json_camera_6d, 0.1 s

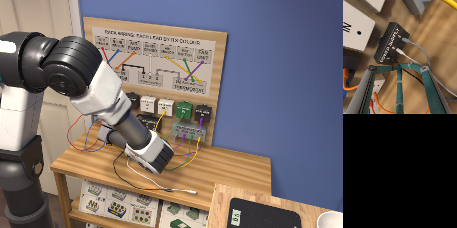R -181 83 1441, 21 22 95, -24 96 -16, 0, tips 0 -2 197, 5 2 200, -5 2 200. Base. Camera 1629, 4 -87 -50
{"arm": {"position": [-0.181, 0.083, 1.441], "rotation": [0.948, 0.194, -0.253, -0.239, 0.957, -0.163], "gripper": 0.000, "thumb": [0.000, -0.002, 0.197], "index": [0.005, 0.002, 0.200], "middle": [-0.005, 0.002, 0.200]}, "base": [0.000, 0.000, 0.000]}

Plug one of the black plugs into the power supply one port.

{"arm": {"position": [-0.180, 0.081, 1.442], "rotation": [0.948, 0.193, -0.253, -0.239, 0.957, -0.162], "gripper": 0.056, "thumb": [0.000, 0.023, 0.185], "index": [-0.034, -0.019, 0.176], "middle": [0.034, -0.020, 0.175]}, "base": [0.000, 0.000, 0.000]}
